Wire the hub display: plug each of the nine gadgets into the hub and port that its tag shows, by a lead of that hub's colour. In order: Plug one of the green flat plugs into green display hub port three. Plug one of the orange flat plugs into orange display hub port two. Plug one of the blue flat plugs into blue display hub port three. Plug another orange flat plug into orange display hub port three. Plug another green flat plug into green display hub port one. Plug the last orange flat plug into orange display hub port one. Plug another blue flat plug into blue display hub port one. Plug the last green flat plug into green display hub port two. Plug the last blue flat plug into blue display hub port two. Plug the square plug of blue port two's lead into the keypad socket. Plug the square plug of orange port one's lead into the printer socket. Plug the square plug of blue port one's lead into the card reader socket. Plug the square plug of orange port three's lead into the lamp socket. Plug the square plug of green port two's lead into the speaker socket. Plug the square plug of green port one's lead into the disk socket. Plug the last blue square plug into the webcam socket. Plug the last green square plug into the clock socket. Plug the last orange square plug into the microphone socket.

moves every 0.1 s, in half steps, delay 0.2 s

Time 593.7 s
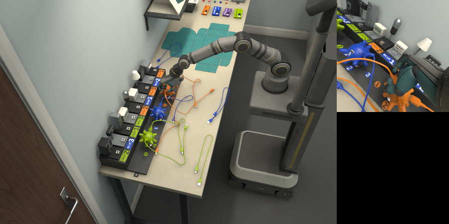C550 R470843574496596474401499512011t515523590i514556591m505536562e572771586

Ri501495500
Ri501495500
Ri501495500
Rt500501500i500495500
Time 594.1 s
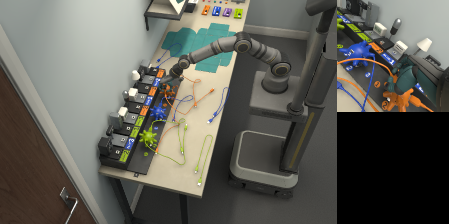C550 R470843574496596474401499513004t515528590i515551592m505536562e572771586

Rt500503500i500495500
Rt500503500i500495499
Rt500499500i500499500
Rt501505497i501495496m500500499
